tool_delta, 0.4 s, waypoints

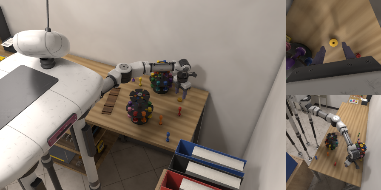R 239 1200 1306, 0 100 0, 59 0 -81, 54. Base. Camera 1256, 0 68 73, 100 0 0

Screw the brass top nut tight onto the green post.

R501500534500501500500 B500500500
